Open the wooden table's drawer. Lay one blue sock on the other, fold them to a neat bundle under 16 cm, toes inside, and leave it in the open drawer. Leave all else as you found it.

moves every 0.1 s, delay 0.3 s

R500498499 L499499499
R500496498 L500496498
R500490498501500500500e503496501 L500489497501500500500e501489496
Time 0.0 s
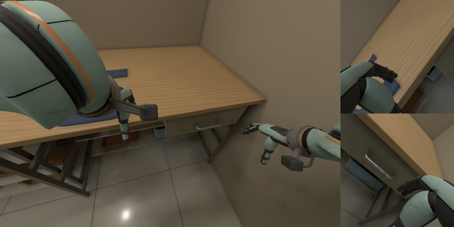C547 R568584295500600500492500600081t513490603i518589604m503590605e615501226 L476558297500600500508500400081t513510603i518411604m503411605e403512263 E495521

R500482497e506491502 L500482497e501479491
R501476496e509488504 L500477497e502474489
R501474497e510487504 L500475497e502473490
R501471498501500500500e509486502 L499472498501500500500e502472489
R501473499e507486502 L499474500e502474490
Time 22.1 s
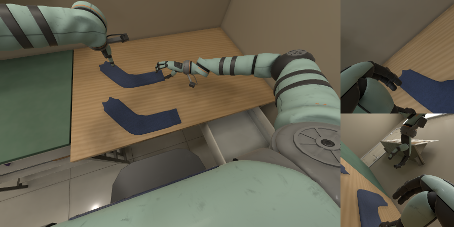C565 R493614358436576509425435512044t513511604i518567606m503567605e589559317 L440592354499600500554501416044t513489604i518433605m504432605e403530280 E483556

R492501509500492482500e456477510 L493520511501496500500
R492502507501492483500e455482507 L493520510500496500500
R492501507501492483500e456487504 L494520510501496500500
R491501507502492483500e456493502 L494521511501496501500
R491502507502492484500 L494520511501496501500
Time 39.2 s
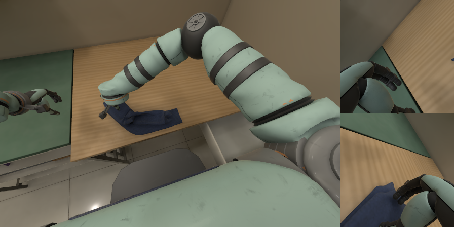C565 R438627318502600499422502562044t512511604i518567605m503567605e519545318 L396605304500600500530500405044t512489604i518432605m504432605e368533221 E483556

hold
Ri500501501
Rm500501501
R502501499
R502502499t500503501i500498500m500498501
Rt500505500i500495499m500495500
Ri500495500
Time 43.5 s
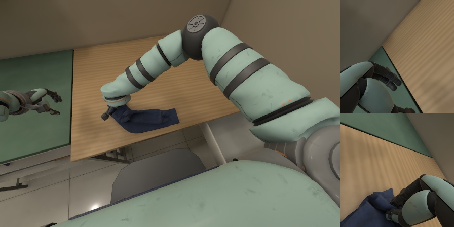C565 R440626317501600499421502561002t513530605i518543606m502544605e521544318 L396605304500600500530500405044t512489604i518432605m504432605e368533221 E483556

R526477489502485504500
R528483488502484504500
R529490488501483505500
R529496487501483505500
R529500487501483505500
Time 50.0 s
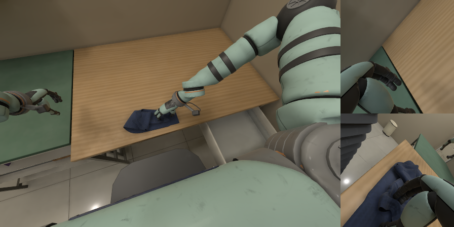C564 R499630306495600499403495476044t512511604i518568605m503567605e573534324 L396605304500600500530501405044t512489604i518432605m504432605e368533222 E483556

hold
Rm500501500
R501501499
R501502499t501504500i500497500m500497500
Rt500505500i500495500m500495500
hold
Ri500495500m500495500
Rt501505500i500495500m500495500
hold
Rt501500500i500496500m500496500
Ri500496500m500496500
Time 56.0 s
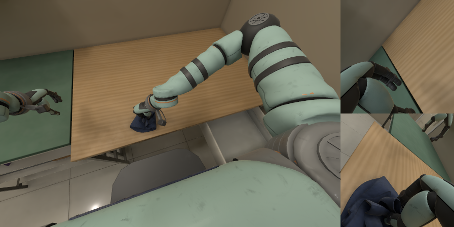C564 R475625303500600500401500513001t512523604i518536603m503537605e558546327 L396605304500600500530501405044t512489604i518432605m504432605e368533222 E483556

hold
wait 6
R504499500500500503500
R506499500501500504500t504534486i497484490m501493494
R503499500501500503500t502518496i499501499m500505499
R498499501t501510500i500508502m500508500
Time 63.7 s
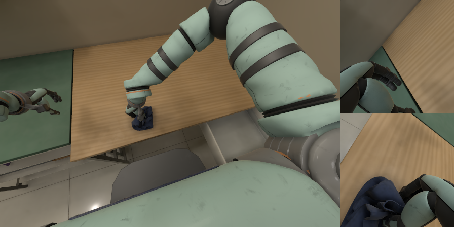C565 R470628304536593495408536513012t512520604i517545605m504544606e532534323 L396605304500600500530500405044t512489604i518432605m504432605e368533222 E483556

R502476500
R504469501501500503500
R508465502501500505500i498476486m501483491
R513463505501500508500t505543479
R516464507501500510500i498475486
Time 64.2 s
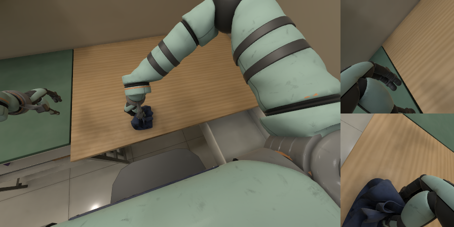C565 R471622304536593495408536513012t512520605i518545605m504544606e534529322 L396605304500600500530500405044t512489604i518432605m504432605e368533221 E483556

R513472506501499509500t506544479
R510482504501500506500
R505490502500500503500i498474486m503482490
R502496500500500501500
Ri498473485
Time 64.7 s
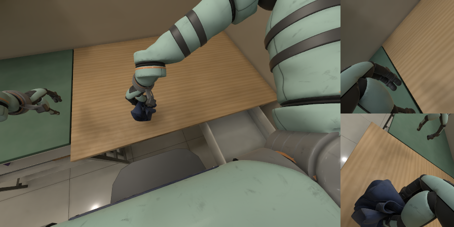C565 R476604307521598497403521513012t512520605i517545605m502544607e551518322 L396605304500600500530501405044t512489604i518432605m504432605e368533221 E483556

R501499499t506545478m503481489
Ri498473485
hold
hold
R502498500
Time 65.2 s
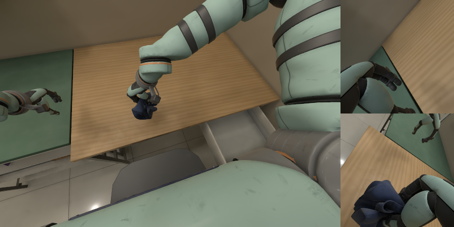C565 R477602308518598498403519513012t512520605i517545606m503544607e554518322 L396605304500600500530500405044t512489604i518432605m504432605e368533221 E483556

hold
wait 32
R506499504500501503500
R511499509500502506500
R519500515501504510500
R526500520502506514500
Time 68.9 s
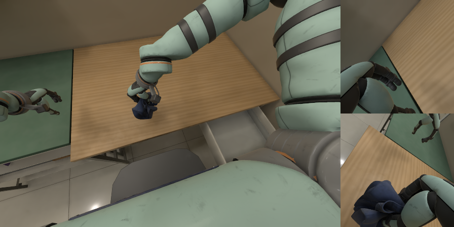C565 R477602309518598498403518513012t512520605i517545606m503544607e554517322 L396605304500600500530500405044t512489604i518432605m504432605e368533221 E483556

R531500524502507516500
R533500524503507517500
R535500521504506514500
R539500518504506510500i497472484
R544499512505507506500
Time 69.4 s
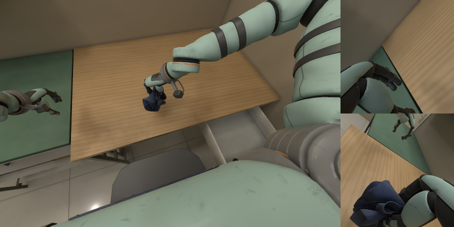C565 R489602319494600500403494523012t511520605i517545606m503544608e576525320 L396605304500600500530500405044t512489604i518432605m504432605e368533221 E483556

R550499507506507502500
R552499505506507499500
R553499504506507498500
R553499503506507498500
R552499503506507498500
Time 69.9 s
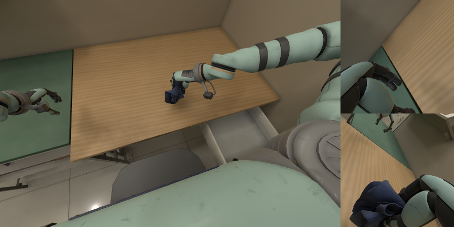C565 R513602327482598511408479533012t511520605i518545606m503545608e605531306 L396605304500600500530500405044t512489604i518432605m504432605e368533221 E483556

R552499504506507498500
R552499503505507498500
R549500497504505498500
R545501491503503498500
R535502485502500499500t509545478
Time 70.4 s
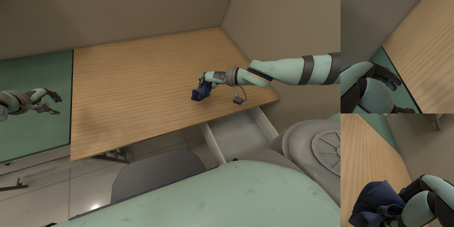C565 R542602330487596524412478543012t509521605i518544606m503545608e621527281 L396605304500600500530500405044t512489604i518432605m504432605e368533222 E483556

R525502480500497500500
R520502477499496500500
R522504471499494499500
R527506463498492500500
R531507457498492500500
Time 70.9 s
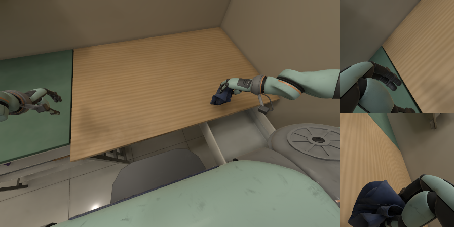C565 R562604324489595528412478543012t509520605i518544606m503545608e623518264 L396605304500600500530500405044t512489604i518432605m504432605e367533222 E483556

R532507455498491500500
R529510459497491499500
R525516465497491498500
R517526475497492498500
R509537486497492497500
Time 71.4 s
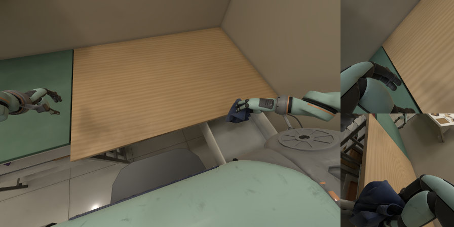C564 R578607303486596524407479529012t510520605i518544606m503545608e618506256 L396605304500600500530501405044t512489604i518432605m504432605e368533222 E483556

R504544494497493496500
R500546498497493495500
R499537498498494495500
R499522498499497497500
R499512499499498498500
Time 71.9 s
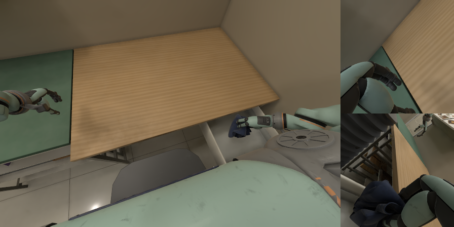C565 R584626294488598518402486516012t511521605i518545606m503545608e622515264 L396605304500600500530500405044t512489604i518432605m504432605e367533222 E483556

R500510499
R500510499500499499500
R500510500500498499500
R501510500499498499500
R500511499499498499500
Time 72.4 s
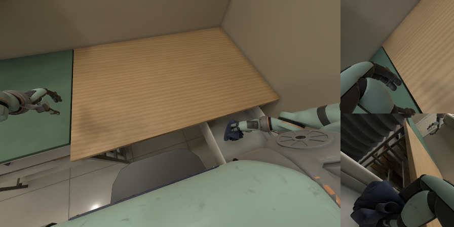C565 R584638293492599515401490511012t512520605i518545606m503544608e625527272 L396605304500600500530501405044t512489604i518432605m504432605e368533222 E483556

R504519500500498500500e504520503
R510528502500498501500
R517530503500499503500
R521526505501500504500
R524521505501500504500
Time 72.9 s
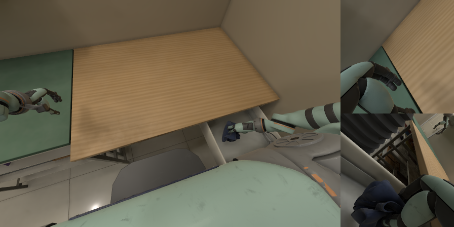C565 R585647294492599513401491507012t512520605i518545606m503544608e626534275 L396605304500600500530500405044t512489604i518432605m504432605e368533222 E483556

R525517505501500504500
R524513505500500504500
R523509505500500503500
R519506504501500502500
R513504502
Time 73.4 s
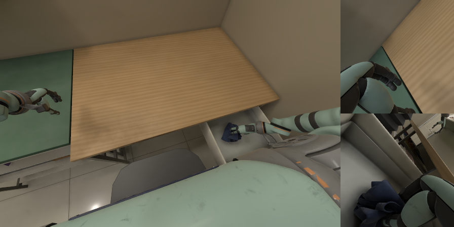C565 R597660297484598514402483506012t512521605i518545606m503544608e627550275 L396605304500600500530500405044t512489604i518432605m504432605e367533222 E483556

R506501501
R502499500500500500500
hold
hold
Rt506545478
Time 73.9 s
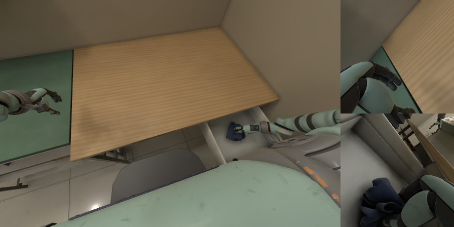C565 R605663299481597514402480506012t512521605i518545606m503544608e627556275 L396605304500600500530500405044t512489604i518432605m504432605e367533222 E483556

Rt504538484i497478489m502486491
Rt502521494i499495497m501499496
Rt500504499i500511500m501512499
Rt500500499i499512499m501511497
Ri499510498m501511497
Ri499506497m501507497
Ri500504498
Rt501501499m500501500
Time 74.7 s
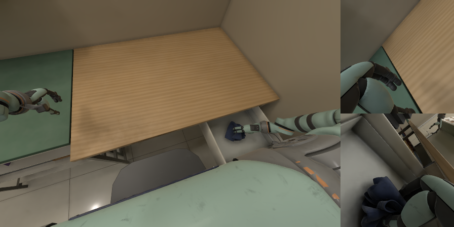C565 R605663299481597514402480506023t512520605i518556606m503556606e627556275 L396605304500600500530500405044t512489604i518432605m504432605e367533222 E483556

Rt501508499i501500500
Rt502519495i500490499m499495500
Rt503531489i499481496m500491498
Rt504533484i499478494m500489497
Rt503525487i499482494
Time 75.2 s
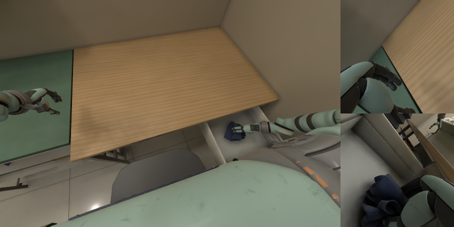C565 R605663299481597514402480506026t513522604i518562604m504561604e627556275 L396605304500600500530500405044t512489604i518432605m504432605e367533222 E483556

Rt503519492i500486496m500493498
R499499499t502512496i500491498m500496499
Rt501508498i501494499m500497500
Rt501505499i500495500m500498500
R499498499t501504499i500497500m500498500
Rt501503500m500498500
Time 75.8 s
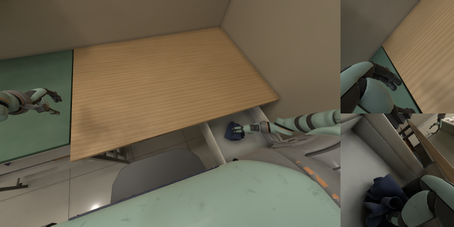C565 R605664299481597514402480506015t513530603i517557604m504558604e627556275 L396605304500600500530500405044t512489604i518432605m504432605e367533222 E483556

Rt500502500i500498500
Rm500499500
Rt500503499
R500499500t500503499i500498499
R502498500t500499500i500501500m500501500
R505497500t500493500i500505500m500505500
R509496500500500498500t500489500i500507500m500507500
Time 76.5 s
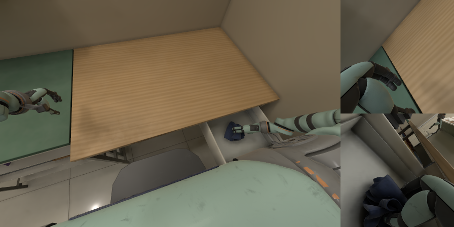C565 R604663299481597514402480506020t513526605i517558606m504558605e627556275 L396605304500600500530500405044t512489604i518432605m504432605e367533222 E483556

R512496501t500489500i500506500m500506500
R514495502500501497500t500491500i500505500m500504500
R515495502500501496500i500502500
R517496502500500496500t500499500i500500499
R518496502500500495500i500499500
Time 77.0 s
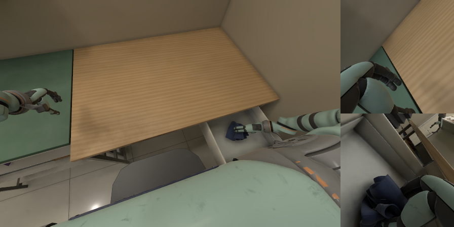C565 R608662299483598514402482506036t512516605i517565606m504564605e627555275 L396605304500600500530500405044t512489604i518432605m504432605e367533222 E483556

R517494502500500494500
R515491501500500494500t500501500m500499500
R510483500499500495500
R505474499499500496500
R499467497500500496500
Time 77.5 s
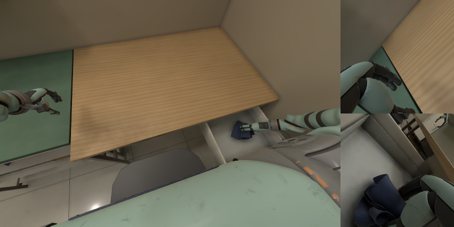C565 R618661301492599514401491507042t512512605i517566605m503566605e627552275 L396605304500600500530500405044t512489604i518432605m504432605e367533222 E483556

R494462496
R489459495500500499500
R485458494500500499500
R482458494
R482461494
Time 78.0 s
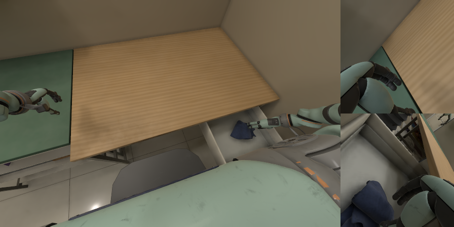C565 R620646300500599513400499507041t512512605i517566606m503565605e626536274 L396605304500600500530500405044t512489604i518432605m504432605e367533222 E483556

R486471495
R491482497e495486493
R495491499
hold
R500499499
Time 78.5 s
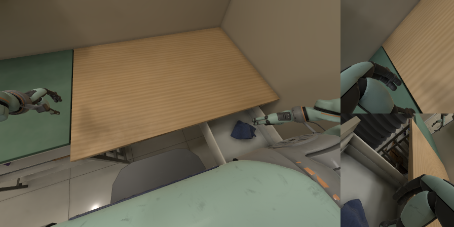C565 R612626298501599513400500507041t512512605i517566606m503565605e620515270 L396605304500600500530500405044t512489604i518432605m504432605e368533222 E483556

hold
hold
hold
hold
hold
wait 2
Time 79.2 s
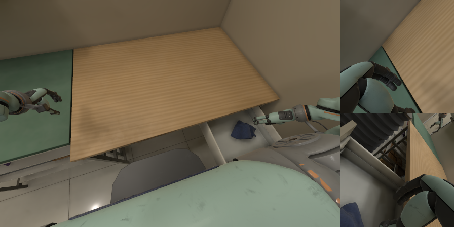C565 R610624298501599513400500507041t512512605i517566606m503565605e620514269 L396605304500600500530500405044t512489604i518432605m504432605e367533222 E483556

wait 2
R500506500499500499500t500505500i500494500m500495500
R501515500499501498500
R501526501498503497500t500506500i500494500m500495500
R501536501497504497500t500502500i500498500m500499500
R502541502497504496500t501510498i500493499m500496499
R501542502497504496500t500502500i500499500m500498500
R501538501497504496500t500508498i500495499m500497499
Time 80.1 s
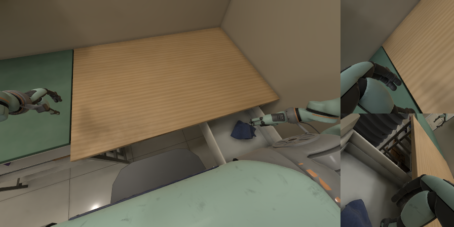C565 R611633298504599510401503510030t513517605i517560606m504560605e622519271 L396605304500600500530500405044t512489604i518432605m504432605e368533222 E483556

R500532500498503497500t500498500i500502500m500500501
R500525500499501498500t500498500m500501500
R500519500
R500516499
R500515499
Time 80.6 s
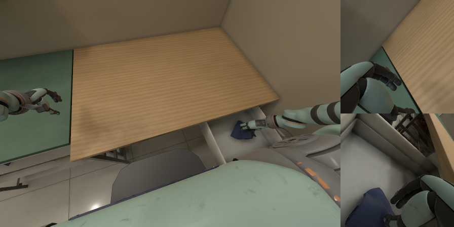C565 R611655299510599504402509516022t513523604i517556605m504558605e626539275 L396605304500600500530500405044t512489604i518432605m504432605e367533222 E483556

R500511499
R500507499
hold
hold
hold
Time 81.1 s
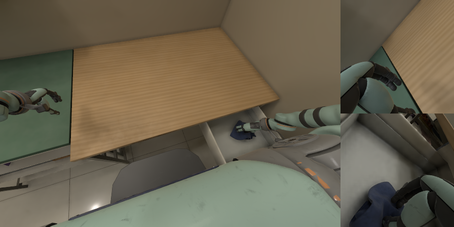C565 R612664299510599504402509516026t513520604i517558605m504559605e627548276 L396605304500600500530500405044t512489604i518432605m504432605e367533222 E483556

hold
hold
Rt500500501
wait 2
R502500500
R506500502
R510500504
R513500504
